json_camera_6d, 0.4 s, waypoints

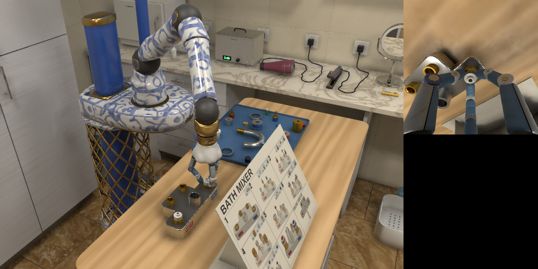R 18 147 1198, 2 85 53, 99 7 -14, 24, tips 0 -21 146, 17 10 146, -17 10 146. Base. Camera 810, -2 -86 -52
{"arm": {"position": [0.018, 0.147, 1.198], "rotation": [0.161, -0.520, 0.839, 0.987, 0.072, -0.145], "gripper": 0.024, "thumb": [0.000, -0.021, 0.146], "index": [0.017, 0.010, 0.146], "middle": [-0.017, 0.010, 0.146]}, "base": [0.000, 0.000, 0.000]}

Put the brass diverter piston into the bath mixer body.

{"arm": {"position": [0.018, 0.147, 1.198], "rotation": [0.161, -0.520, 0.839, 0.987, 0.072, -0.145], "gripper": 0.032, "thumb": [0.000, -0.024, 0.146], "index": [0.020, 0.012, 0.146], "middle": [-0.020, 0.012, 0.146]}, "base": [0.000, 0.000, 0.000]}
